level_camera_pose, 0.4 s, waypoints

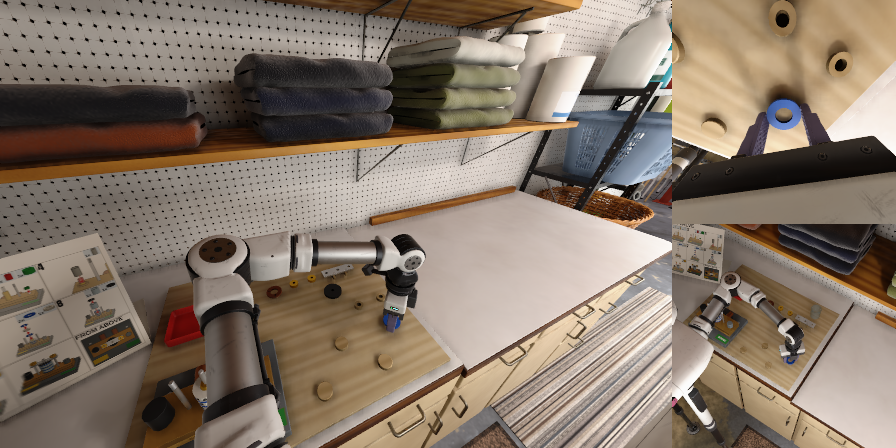R 152 527 389, 0 100 0, 37 0 93, 45. Base. Camera 557, 0 51 86, 100 0 0
R538632347500600500537500593045 B500500500

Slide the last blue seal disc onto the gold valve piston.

R537628347500600500537500593031
